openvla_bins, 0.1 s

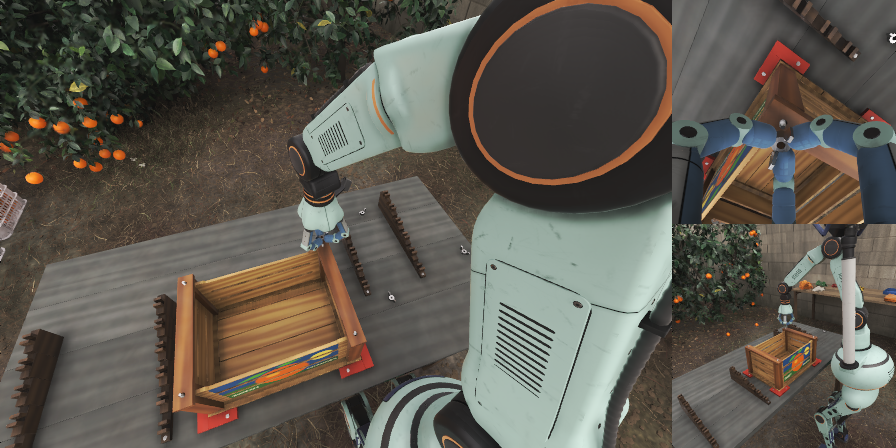R -32 39 627, 0 62 79, 39 72 -57, 10, tips 0 -15 132, 10 5 132, -10 6 132. Base. Head -18 52. Camera 721, 0 -62 -79

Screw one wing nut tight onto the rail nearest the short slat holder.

128 130 131 130 128 128 0 128 128 128 128 128 128 128 128 128 128 128 128 128 128
